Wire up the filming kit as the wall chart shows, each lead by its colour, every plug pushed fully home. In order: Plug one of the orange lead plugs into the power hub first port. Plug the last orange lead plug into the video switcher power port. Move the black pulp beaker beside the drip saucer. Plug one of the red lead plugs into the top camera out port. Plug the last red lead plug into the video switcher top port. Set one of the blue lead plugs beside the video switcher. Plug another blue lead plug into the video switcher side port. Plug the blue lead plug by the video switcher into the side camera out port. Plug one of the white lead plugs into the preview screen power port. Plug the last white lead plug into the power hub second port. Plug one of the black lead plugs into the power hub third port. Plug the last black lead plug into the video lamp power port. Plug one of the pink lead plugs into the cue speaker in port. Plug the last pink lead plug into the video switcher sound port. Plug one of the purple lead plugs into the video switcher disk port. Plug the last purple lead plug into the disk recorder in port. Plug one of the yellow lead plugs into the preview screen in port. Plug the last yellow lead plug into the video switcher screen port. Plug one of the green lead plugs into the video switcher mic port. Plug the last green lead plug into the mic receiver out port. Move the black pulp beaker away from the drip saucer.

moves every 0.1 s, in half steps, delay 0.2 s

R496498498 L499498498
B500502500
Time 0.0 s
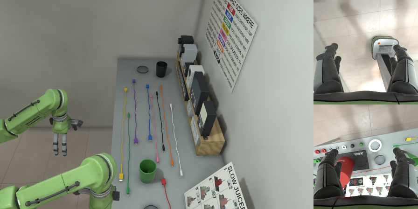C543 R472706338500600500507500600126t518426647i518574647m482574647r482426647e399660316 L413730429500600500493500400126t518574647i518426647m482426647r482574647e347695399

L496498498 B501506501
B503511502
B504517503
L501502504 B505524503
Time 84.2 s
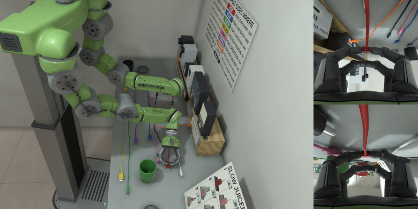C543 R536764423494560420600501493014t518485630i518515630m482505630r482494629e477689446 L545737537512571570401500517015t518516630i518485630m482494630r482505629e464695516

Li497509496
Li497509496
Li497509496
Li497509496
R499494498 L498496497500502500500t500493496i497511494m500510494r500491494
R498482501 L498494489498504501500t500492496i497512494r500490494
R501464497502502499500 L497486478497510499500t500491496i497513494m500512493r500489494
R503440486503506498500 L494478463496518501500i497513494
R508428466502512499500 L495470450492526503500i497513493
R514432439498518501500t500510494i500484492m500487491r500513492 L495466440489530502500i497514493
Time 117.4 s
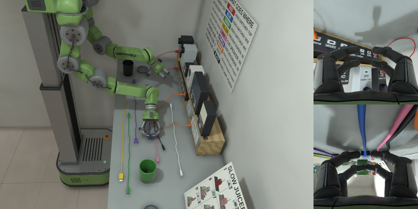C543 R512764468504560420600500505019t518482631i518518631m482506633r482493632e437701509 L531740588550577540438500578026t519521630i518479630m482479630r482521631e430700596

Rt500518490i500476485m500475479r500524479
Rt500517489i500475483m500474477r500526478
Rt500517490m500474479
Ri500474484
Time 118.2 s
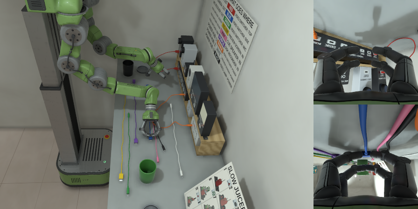C543 R512764468504560420600500505014t518487630i518517630m482504631r482495631e437701509 L531740588550577540438500578026t519521630i518479630m482479630r482521631e430700596

R499466506513498501500 L487502495498484504500
R496462505521500503500 L480502492496478505500
R497470502527500501500 L476502490493472505500
R499482498530500501500 L473504489493468505500
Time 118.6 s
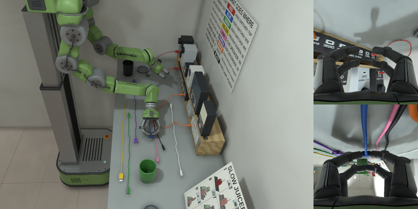C543 R512760468505564423600500506014t518487630i518517631m482504631r482495631e435700509 L529741587547578542433500574026t519521630i518479630m482479630r482521631e431700595

R501492497531500503500 L470504489493466507500
R501498497534500504500 L470504489493466507500
R498502497533500502500 L472504488492466506500
R498504497530500501500 L472506488491466504500
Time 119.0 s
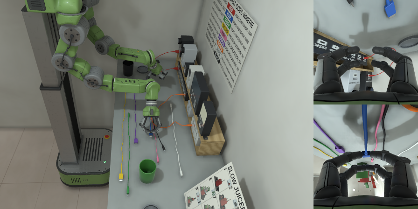C543 R512757469504578438600500507014t518487630i518517631m482504631r482495631e433697507 L523742585534581548418500557026t519521630i518479630m482479630r482521631e435697592

R498506497523500501500 L470506489491466504500
R499506498518500502500 L468504488491466504500
R497504499513500501500 L468504488491466504500
R497500499507500500500 L470504489491466504500
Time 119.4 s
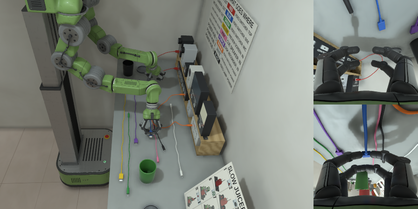C543 R512758468503590456600500507014t518487630i518517631m482504631r482495631e434695505 L517743582519585549406501535026t519521630i518479630m482479630r482521631e438694589

R498500501504500499500 L472504488491468501500
L472504488491470501500
L474504491493474500500
L481504494494480502500
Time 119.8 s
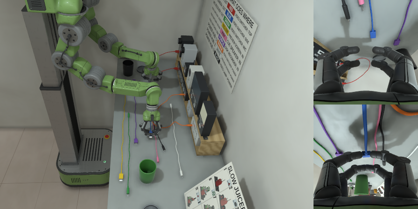C543 R512759468503593463600500507014t518487630i518517631m482504631r482495631e434695504 L511744579506588546401500512026t519521630i518479630m482479630r482521631e440690588

L488502496496486501500
L492500498498492501500
L494500499498496501500
hold
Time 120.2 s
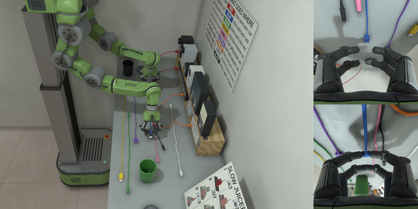C543 R512759468503593463600500507014t518487630i518517631m482504631r482495631e434695504 L507745577498590543400500495026t519521630i518479630m482479630r482521631e440688588

hold
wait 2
L498502504504500499500
L497506507509500499500
L496514512517500500500
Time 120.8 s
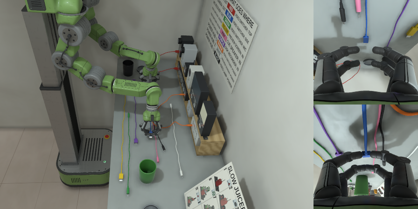C543 R512759468503593463600500507014t518487630i518517631m482504631r482495631e434695504 L506745577497591542400500494026t519521630i518479630m482479630r482521631e441687588

L497524517526500502500
L496534519533500502500
L496538519534500501500
L496542519534500501500
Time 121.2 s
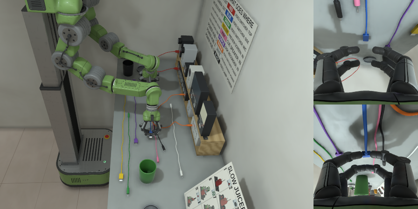C543 R512759468503593463600500507014t518487630i518517631m482504631r482495631e434695504 L506749580496583556400499494026t519521630i518479630m482479630r482521631e443689584

L497544517532502500500
L497544514527502501500
L497542509522502500500t500496500i500502500m500502500r500497500
L496532505512500499500t500494500i500505500m500505500r500495500
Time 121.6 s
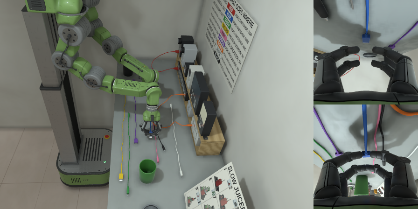C543 R512759468503593463600500507014t518487630i518517631m482504631r482495631e434695504 L506757583495569573400500494026t519521630i518479630m482479630r482521631e448690579

L497520502504500499500r500495500
Lt500497500i500505500m500505500r500495500
Lt500503500i500499500m500505500r500495500
Li500499500m500505500r500495500
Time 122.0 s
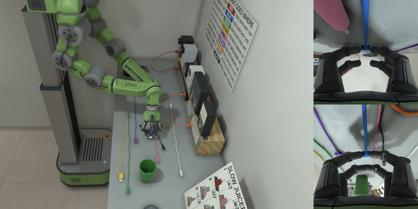C543 R512759468503593463600500507014t518487630i518517631m482504631r482495631e434695504 L506764585495560580400500494018t519516631i518482630m482482630r482517631e453690574

Lm500505501r500495500
L499500503m500505500r500495500
Lm500505500r500495500
Lm500505500r500495500
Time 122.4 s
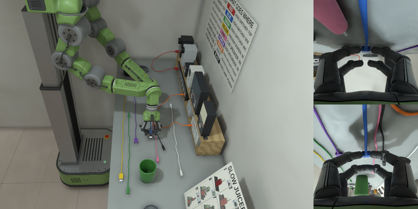C543 R512759468503593463600500507014t518487630i518517631m482504631r482495631e434695504 L506764585495560580400500494020t519518630i518482631m482488631r482512631e453690574

Lm500505500r500495500
Lt500492497i500510495m500508494r500491494
Lt500485493i500520489m500517487r500483487
L498498501t500481490i500525484m500523481r500476480
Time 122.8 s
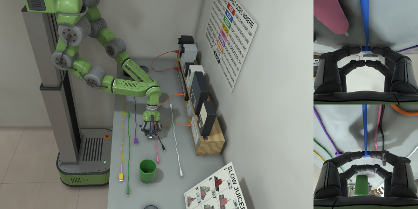C543 R512759468503593463600500507014t518487630i518517631m482504631r482495631e434695504 L506764585495560580400500494020t519519630i518482630m482493631r482506631e453690575

Lt500486493i500520489m500518487r500482487
Lt500491496i500515493m500513493r500487492
Lt499493496i500512494m500510494r500490494
hold
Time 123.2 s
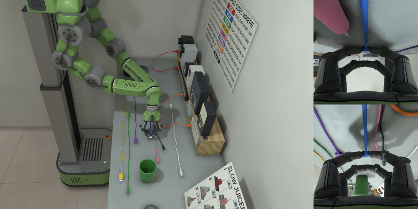C543 R512759468503593463600500507014t518487630i518517631m482504631r482495631e434695504 L506764585495560580400500494014t519515630i518484630m482494629r482505629e453690574

Lt500493496m500510494
hold
hold
hold
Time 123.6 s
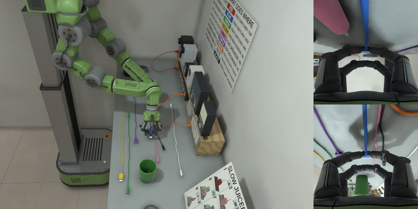C543 R512759468503593463600500507014t518487630i518517631m482504631r482495631e434695504 L506764585495560580400500494014t518515630i518484630m482494629r482505630e453690574

R501494512 L497486499
R504488527498496501500 L494470499497502499500e479508512
R511480551497492499500 L486448500494510499500
R515474572497490499500 L475436505494518499500t500492496i500514493m500511493r500488493
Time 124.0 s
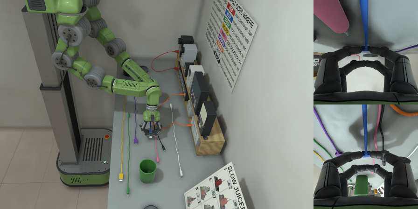C543 R512759469503593463600500507014t518487630i518517631m482504631r482495631e435695504 L506763585495560580400500494014t519515630i518484630m482494629r482505630e453690575

R518466587497488499500 L465444516496526501500t500490494i500516491m500514491r500486490
R523462593499486498500 L463464528496532501500t500489493i500518489m500516489r500484488
R525464597500484500500 L480482535498536501500t500487492i500521487m500518487r500482486
R525464597498484501500 L503492537501538502500t499486491i500523485m500520485r500480484
